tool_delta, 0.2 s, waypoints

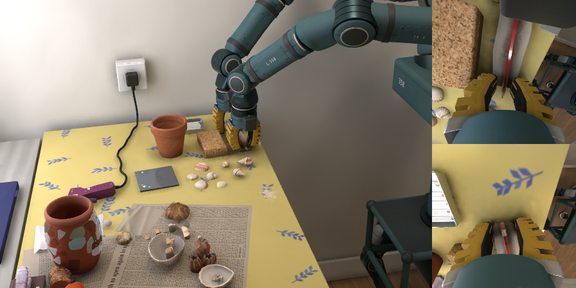R 4 816 1654, 1 100 -3, 96 0 29, 36. L 41 805 1532, -2 100 9, 96 0 29, 25. Camera 1580, -2 47 88, 100 4 0

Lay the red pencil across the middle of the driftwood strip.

R500500501500500500494 L500500499500500500499
